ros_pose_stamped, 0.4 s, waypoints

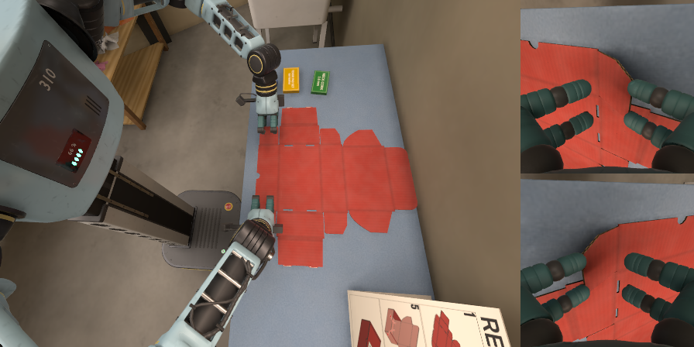R 421 -73 31, 0 41 -91, -1 91 41, 31, tips 19 -25 110, 19 22 108, -19 22 108, -19 -26 110. L 421 204 34, 1 -41 -91, -1 91 -41, 30, tips 19 25 109, 19 -21 108, -19 -21 108, -19 25 109. Base. Camera 495 -213 682, -13 38 -91, 99 6 -12
right_pose: {position: {x: 0.4212, y: -0.0725, z: 0.0313}, orientation: {x: -0.004, y: 0.977, z: 0.211, w: 0.000}}
right_gripper: {position: 0.0314}
right_thumb: {thumb_x: 0.0186, thumb_y: -0.0254, thumb_z: 0.1096}
right_index: {index_x: 0.0186, index_y: 0.0222, index_z: 0.1085}
right_middle: {middle_x: -0.0186, middle_y: 0.0223, middle_z: 0.1085}
right_ring: {ring_x: -0.0186, ring_y: -0.0256, ring_z: 0.1098}
left_pose: {position: {x: 0.4208, y: 0.2040, z: 0.0340}, orientation: {x: -0.004, y: 0.978, z: -0.210, w: 0.005}}
left_gripper: {position: 0.0300}
left_thumb: {thumb_x: 0.0186, thumb_y: 0.0250, thumb_z: 0.1091}
left_index: {index_x: 0.0186, index_y: -0.0213, index_z: 0.1080}
left_middle: {middle_x: -0.0186, middle_y: -0.0213, middle_z: 0.1080}
left_ring: {ring_x: -0.0186, ring_y: 0.0248, ring_z: 0.1092}
base: {forward: 0.0000, left: 0.0000, turn_left: 0.000}

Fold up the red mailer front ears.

right_pose: {position: {x: 0.4202, y: -0.0262, z: 0.0547}, orientation: {x: -0.005, y: 0.976, z: 0.219, w: -0.001}}
right_gripper: {position: 0.0232}
right_thumb: {thumb_x: 0.0186, thumb_y: -0.0204, thumb_z: 0.1076}
right_index: {index_x: 0.0186, index_y: 0.0194, index_z: 0.1071}
right_middle: {middle_x: -0.0186, middle_y: 0.0194, middle_z: 0.1071}
right_ring: {ring_x: -0.0186, ring_y: -0.0183, ring_z: 0.1066}
left_pose: {position: {x: 0.4212, y: 0.1575, z: 0.0563}, orientation: {x: -0.004, y: 0.976, z: -0.218, w: 0.004}}
left_gripper: {position: 0.0230}
left_thumb: {thumb_x: 0.0186, thumb_y: 0.0211, thumb_z: 0.1078}
left_index: {index_x: 0.0186, index_y: -0.0187, index_z: 0.1070}
left_middle: {middle_x: -0.0186, middle_y: -0.0187, middle_z: 0.1070}
left_ring: {ring_x: -0.0186, ring_y: 0.0198, ring_z: 0.1070}
base: {forward: 0.0001, left: 0.0001, turn_left: 0.000}
